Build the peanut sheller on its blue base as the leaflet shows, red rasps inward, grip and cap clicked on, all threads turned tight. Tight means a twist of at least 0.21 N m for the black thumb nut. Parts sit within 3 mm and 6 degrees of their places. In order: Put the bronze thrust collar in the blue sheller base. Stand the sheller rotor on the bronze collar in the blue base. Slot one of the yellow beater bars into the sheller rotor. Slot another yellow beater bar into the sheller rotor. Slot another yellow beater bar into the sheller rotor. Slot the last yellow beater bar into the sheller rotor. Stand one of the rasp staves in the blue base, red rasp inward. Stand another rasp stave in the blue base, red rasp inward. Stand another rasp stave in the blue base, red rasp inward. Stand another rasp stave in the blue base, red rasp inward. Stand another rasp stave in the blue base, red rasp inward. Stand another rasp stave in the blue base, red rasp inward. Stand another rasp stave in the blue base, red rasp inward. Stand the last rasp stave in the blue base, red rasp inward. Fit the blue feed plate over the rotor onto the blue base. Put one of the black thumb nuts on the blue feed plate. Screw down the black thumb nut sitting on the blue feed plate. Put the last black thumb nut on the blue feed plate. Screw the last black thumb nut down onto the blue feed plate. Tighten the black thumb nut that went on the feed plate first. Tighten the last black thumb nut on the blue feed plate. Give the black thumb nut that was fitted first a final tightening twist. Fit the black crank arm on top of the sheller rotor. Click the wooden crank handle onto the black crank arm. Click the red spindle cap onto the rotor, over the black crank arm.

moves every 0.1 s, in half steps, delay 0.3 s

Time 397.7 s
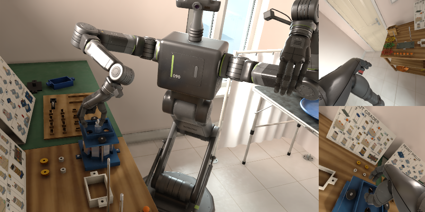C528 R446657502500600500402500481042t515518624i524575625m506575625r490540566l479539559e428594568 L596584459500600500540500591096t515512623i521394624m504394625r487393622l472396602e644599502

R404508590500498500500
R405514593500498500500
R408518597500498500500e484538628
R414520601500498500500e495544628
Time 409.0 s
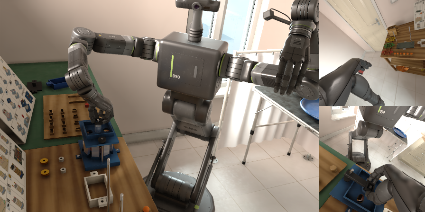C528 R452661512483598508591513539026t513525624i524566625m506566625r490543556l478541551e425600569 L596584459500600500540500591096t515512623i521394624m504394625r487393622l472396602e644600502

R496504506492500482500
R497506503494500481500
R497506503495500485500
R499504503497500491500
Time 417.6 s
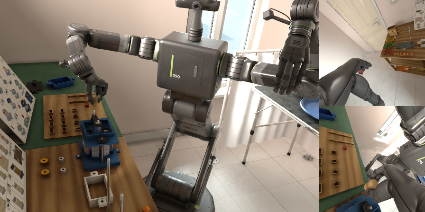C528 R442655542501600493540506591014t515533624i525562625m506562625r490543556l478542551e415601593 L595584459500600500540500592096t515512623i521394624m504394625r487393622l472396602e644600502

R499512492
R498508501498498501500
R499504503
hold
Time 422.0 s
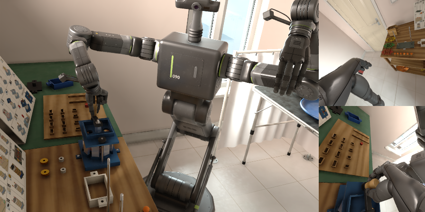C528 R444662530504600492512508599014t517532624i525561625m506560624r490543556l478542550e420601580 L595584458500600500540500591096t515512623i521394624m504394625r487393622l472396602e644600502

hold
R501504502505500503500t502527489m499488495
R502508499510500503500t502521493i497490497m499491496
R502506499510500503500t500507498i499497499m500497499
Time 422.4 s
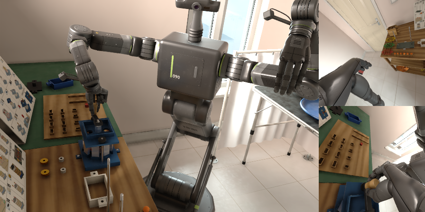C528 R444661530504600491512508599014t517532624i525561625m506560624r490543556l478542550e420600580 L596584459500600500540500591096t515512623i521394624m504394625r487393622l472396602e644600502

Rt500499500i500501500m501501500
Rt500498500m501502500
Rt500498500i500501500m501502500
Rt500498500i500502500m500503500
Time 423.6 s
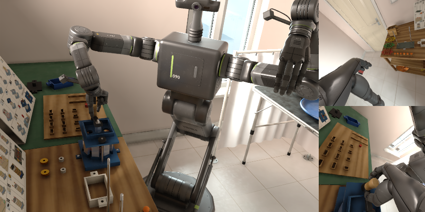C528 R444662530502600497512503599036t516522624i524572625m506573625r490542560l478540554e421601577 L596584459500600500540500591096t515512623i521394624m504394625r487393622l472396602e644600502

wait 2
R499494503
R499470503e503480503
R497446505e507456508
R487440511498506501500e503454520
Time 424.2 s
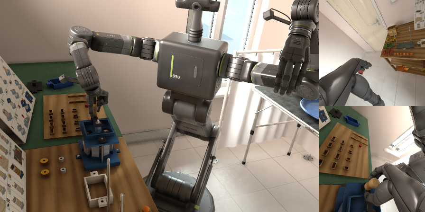C528 R444662530502600497512503599036t516521624i524572625m506573626r490541566l479539560e421601577 L596584459500600500540500591096t515512623i521394624m504394625r487393622l472396602e644600502

R472454522500514500500m500499500e494472532
R443476545502528499500t499501500i499499500
R417498568502542499500
R407518586500552500500i500499500
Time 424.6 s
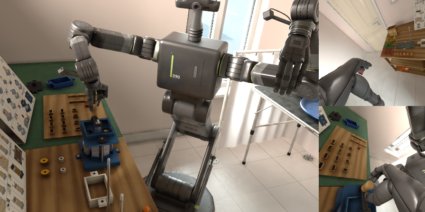C528 R443654530502600496513504599036t516521624i524572625m506573626r490541566l479539560e422594579 L596584459500600500540500591096t515512623i521394624m504394625r487393622l472396602e644600502

R411530598501556502500e468532612
R423538604503558501500
R435540608503558501500
R452546615502558499500
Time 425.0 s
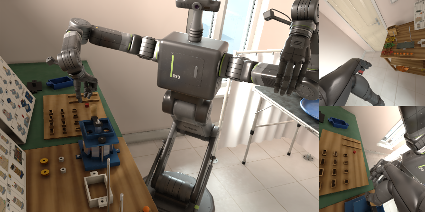C528 R429653542501600496539503592035t515522624i523571625m506572625r490541566l479539560e416597594 L596585459500600500540500591096t515512623i521394624m504394625r487393622l472396602e644600502

R466550619502558499500
R482554620502558499500
R494556620504556499500
R509558619502554499500
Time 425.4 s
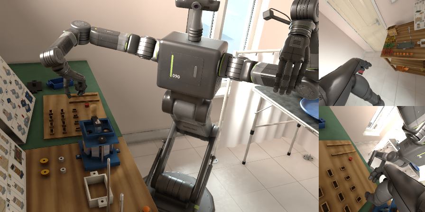C528 R415661564500600497572502569034t515522624i524571625m506572625r490541566l479539560e413606619 L595584459500600500540500591096t515512623i521394624m504394625r487393622l472396602e644600502

R519558614502550499500
R527560605502544499500e567534610
R528562594502538499500e565512592
R521556567502528499500e546498561
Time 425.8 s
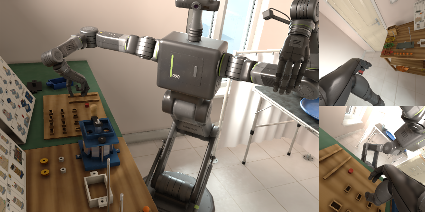C528 R414673589500600499594501535034t515522624i524571625m506572625r490541566l479539560e420619647 L595584459500600500540500591096t515512623i521394624m504394625r487393622l472396602e644600502

R514546535502516499500
R506530511
R501516502
R499506498
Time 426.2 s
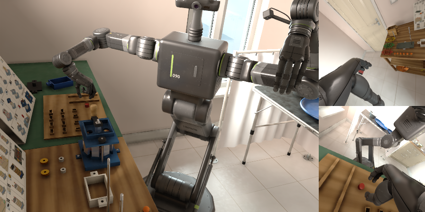C528 R419686608500600500600500509034t515522624i524571625m506572625r490541566l479539560e432623665 L596584460500600500540500591096t515512623i521394624m504394625r487393622l472396602e644600502

R499502498
hold
hold
hold
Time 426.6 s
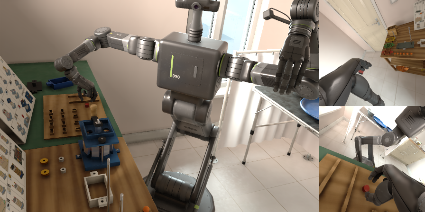C528 R419690610500600500600500506034t515522624i524571625m506572625r490541566l479539560e433623666 L595584459500600500540500591096t515512623i521394624m504394625r487393622l472396602e644600502

hold
hold
R501500496
R500500494
hold
R501498497
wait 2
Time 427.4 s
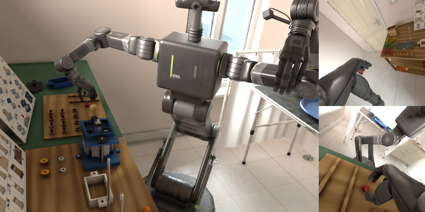C528 R419690609500600500600500506034t515522624i524571625m506572625r490541566l479539560e433623666 L595584459500600500540500591096t515512623i521394624m504394625r487393622l472396602e644600502

R500516500498500501500
R502532499
R501534497
R499524498
R500512500
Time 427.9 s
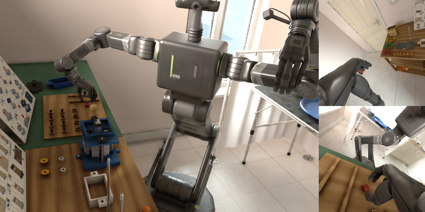C528 R420691609500600500600500506034t515522624i524571625m506572625r490541566l479539560e433623666 L596584459500600500540500591096t515512623i521394624m504394625r487393622l472396602e644600502

R500504500
hold
Rt500502500i500497500m500497500
Rt500505500i500495500m500495500
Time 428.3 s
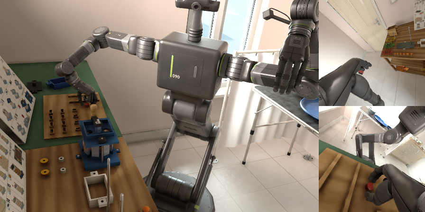C528 R420697609500600500600500506034t515522624i524571625m506572625r490541566l479539560e431622664 L595584459500600500540500591096t515512623i521394624m504394625r487393622l472396602e644600502

Ri500495500m500495500
Rt500504500i500495500m500495500
Rt500504500i500495500m500495500
Rt500504500i500495500m500495500
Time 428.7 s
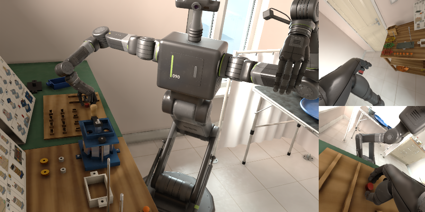C528 R420697609500600499600500506028t515525624i524568625m506568626r490541566l479539560e431622664 L595584459500600500540500591096t515512623i521394624m504394625r487393622l472396602e644600502

Rt500504500i500495500m500494500
Rt500504500i500495500m500494500
Rt500501500i499499500m500499500
Rt501509497i499496498m500496497r500500499l500500499
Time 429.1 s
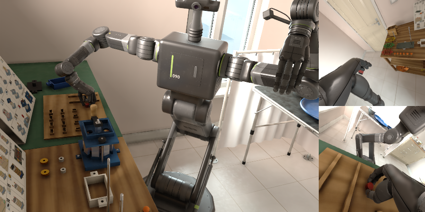C528 R420697609500600499600500506018t515529624i524562626m506563626r490541566l479539560e431622664 L595584459500600500540500591096t515512623i521394624m504394625r487393622l472396602e644600502

Rt502518494i498493497m500493496r500500497l500500497
Rt502523492i498490496m499490495l501500497
Rt502521493r500500497
Ri498489497r500500497l501501498
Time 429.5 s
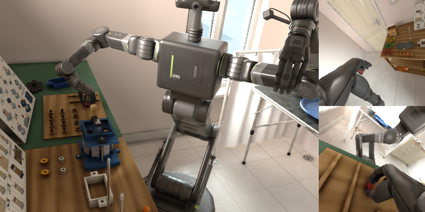C528 R420697609500600499600500506016t515530624i524561625m506561625r490541565l479539559e431622664 L596584459500600500540500591096t515512623i521394624m504394625r487393622l472396602e644600502

Rm500490496l501501498
Rr500500497l500500498
Rl500500498
Rt501520493r500501497l500500498
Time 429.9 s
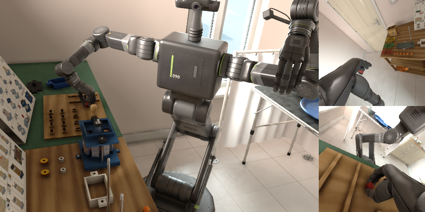C528 R420697609500600499600500506014t515532624i523560625m505560625r490541561l479540556e431622664 L595584459500600500540500591096t515512623i521394624m504394625r487393622l472396602e644600502

R504480494
R509450490r500501498l500501498
R528424476e513508514
R554412454500504500500r500501498
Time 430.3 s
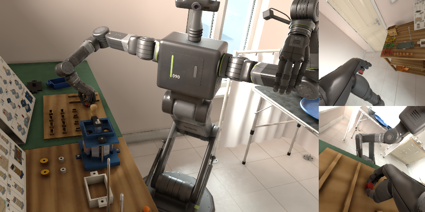C528 R420697609500600500600500506014t515532624i523560626m506560625r490541559l479540553e431622664 L595584459500600500540500591096t515512623i521394624m504394625r487393622l472396602e644600502

R574412431499506498500
R582420419501506497500l500501499
R581428407500506500500
R578434400500508500500
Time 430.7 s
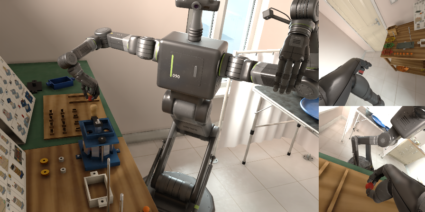C528 R427682602499600499600501505014t515532624i523560626m506560625r490542557l478541552e433623666 L595584460500600500540500591096t515512623i521394624m504394625r487393622l472396602e644599502

R574440393499510498500
R565444385499510498500
R556448378499508498500
R546452373499508498500
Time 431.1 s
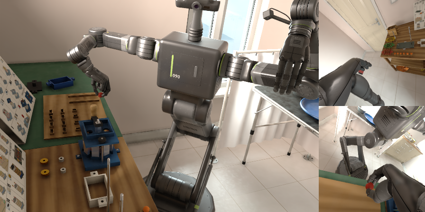C528 R443667584499600500600501500014t515532624i523560626m506560625r490542556l478542551e426621658 L596584459500600500540500591096t515512623i521394624m504394625r487393622l472396602e644600502

R534456368499510498500e467454370 Le501500502
R522460364497510499500
R510464361498510501500
R501470358498510501500
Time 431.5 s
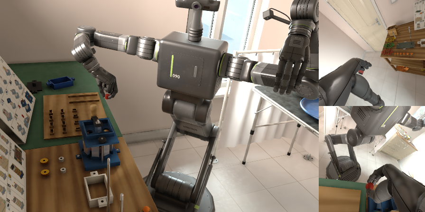C528 R454657560500600501600500494014t515532624i523560626m506560625r490542556l478542551e415614635 L595584459500600500540500591096t515512623i521394624m504394625r487393622l472396602e644600502

R489478362498508501500e511472376
R481490369497508499500e518478386
R479504393497506499500
R482522428498504501500
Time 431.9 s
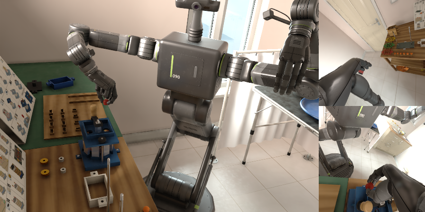C528 R455651532500600501599501488014t515532624i523560626m506560625r490542556l478542551e412605608 L596584459500600500540500591096t515512623i521394624m504394625r487393622l472396602e644599502

R487526462
R494518487498502501500
R497508499
R499504503
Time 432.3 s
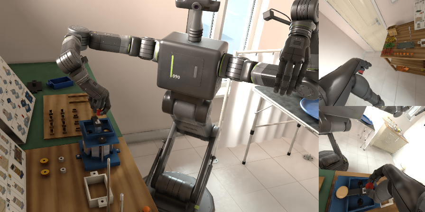C528 R452652513500600501599500485014t515532624i523560626m506560625r490542556l478542551e416603589 L596585458500600500540500591096t515512623i521394624m504394625r487393622l472396602e644599502

R499504503
hold
hold
hold
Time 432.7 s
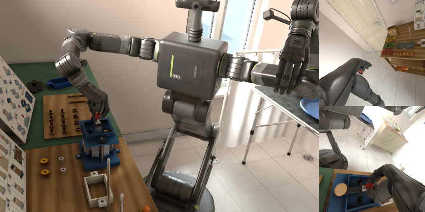C528 R452654512500600500599500484014t515532624i523560626m506560625r490542556l478542551e416604588 L596584459500600500540500591096t515512623i521394624m504394625r487393622l472396602e644599502

R501498502
hold
R501498504
R500498506
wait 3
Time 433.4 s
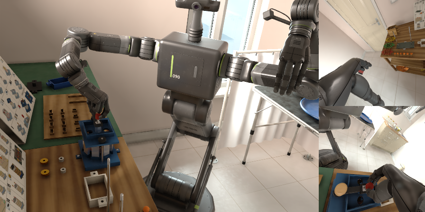C528 R452655512500600500599500484014t515532624i523560626m506560625r490542556l478542551e416604588 L596584459500600500540500591096t515512623i521394624m504394625r487393622l472396602e644599502

R499500503501500502500
R499504503
R499506503501500502500t500520493i498489495m500491496r499501500
R501506502
R502504499
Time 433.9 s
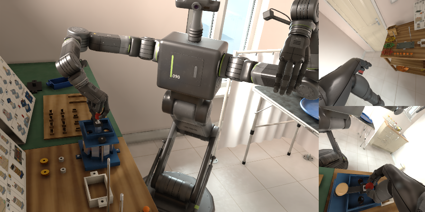C528 R451655512499600500599501484014t515532624i523560626m506560625r490542556l478542551e416604588 L596584459500600500540500591096t515512623i521394624m504394625r487393622l472396602e644599502

R502504499
R502504499
R502504499t503520493i499491497
R501506502
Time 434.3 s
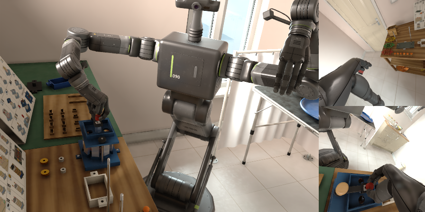C528 R451657512499600501599501484014t513532624i523559625m506561625r490543556l478542551e416605588 L596584459500600500540500591096t515512623i521394624m504394625r487393622l472396602e644599502

R499508504
R499508504
R499502503
Rt504519493
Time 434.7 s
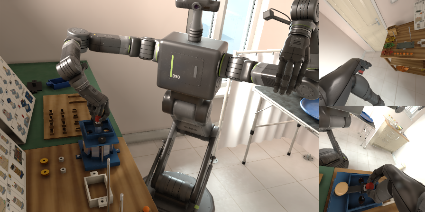C528 R452658512499600501599501484013t513532624i524559625m506561625r490543556l478542551e416605587 L596584459500600500540500591096t515512623i521394624m504394625r487393622l472396602e644599502

hold
hold
R501500502t504524491i497488496m500488495
R501504502t504525490i497487495
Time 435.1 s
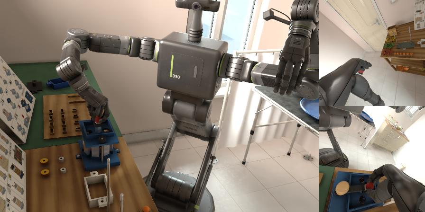C528 R451659512499600501599501484013t513532624i524559625m506561625r490543556l478542551e416606588 L596584459500600500540500591096t515512623i521394624m504394625r487393622l472396602e644599502

R501508502t504526490i497486495m499487494
R499510503
R501512502
R501514502e501496497
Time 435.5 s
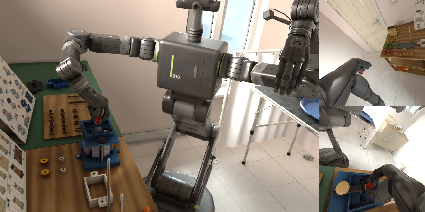C528 R451660512499600501599501484013t514533624i524560625m507561625r490543556l478542551e416606588 L596584459500600500540500591096t515512623i521394624m504394625r487393622l472396602e644599502

R501516502e501496497
R499518503e501502496
Re499508498
Rm501490496
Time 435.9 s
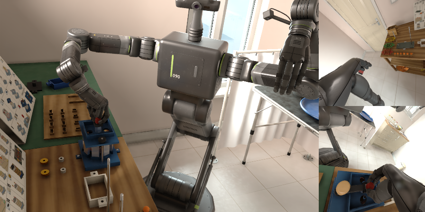C528 R451660512499600500599501484012t514532624i524559625m505559624r490543556l478542551e416606588 L596584459500600500540500591096t515512623i521394624m504394625r487393622l472396602e644599502

Rt504527489m500488495
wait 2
R499508503
R501500502
R501496502
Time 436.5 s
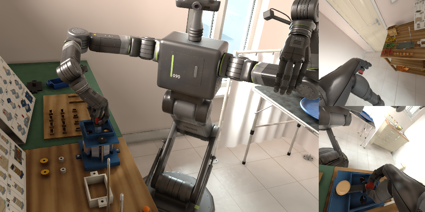C528 R451661512499600500599501484011t514532624i524558625m505558624r490543556l478542551e416606588 L596584459500600500540500591096t515512623i521394624m504394625r487393622l472396602e644599502

R501494502
R501494502
R501492502t503519494i498491497m501491496
Rt503521492i498490496
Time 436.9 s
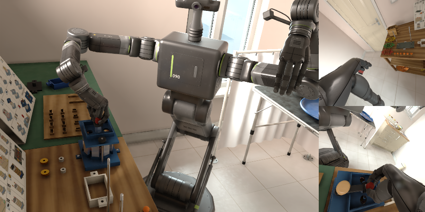C528 R451660512499600501599501484011t514532624i524559625m505559625r490543556l478542551e416606588 L595584459500600500540500591096t515512623i521394624m504394625r487393622l472396602e644599502

R501492502t503524491i498488496m501489495
Rt503527489i497487495m500488494
hold
Rm499487493
R501494504
R501500502
R501502502t502514496i499493498m501493497
Rt501500500i501500500m501500500
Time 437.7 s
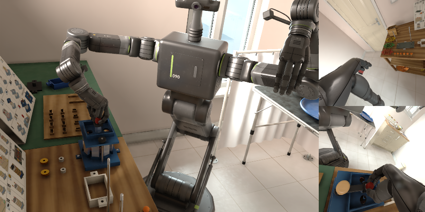C528 R451660512499600501599501484012t514532624i524559625m505559625r490543556l478542551e416606588 L595584459500600500540500591096t515512623i521394624m504394625r487393622l472396602e644599502

R501500502t500499500i500501500m501501500
Rt500499500i500502500m500502500
Rt500499499i499503500m500503500
Rt500498499i500503500m500504500
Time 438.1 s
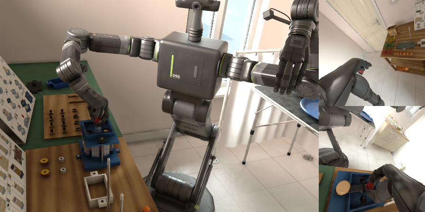C528 R451660512499600500599501484014t514531624i524559625m505559625r490543556l478542551e416606588 L596584459500600500540500591096t515512623i521394624m504394625r487393622l472396602e644599502

Rt500493500i500509500m500509501r500498503l500499503
Rt501494500i500507500m501508500r501497504
Rt501496501m501505500r500498506l501498506
Rt501500500l501499503
Rr500500503l500500503
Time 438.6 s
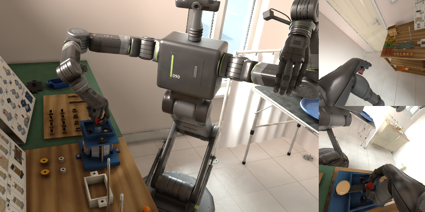C528 R451661512499600501599501484022t514528624i524564625m505564625r490543557l478542551e416606588 L595584459500600500540500591096t515512623i521394624m504394625r487393622l472396602e644599502

Rt500501500r500500502l500500502
Rr500500502
Rr500500502
Rr500500502l501500501
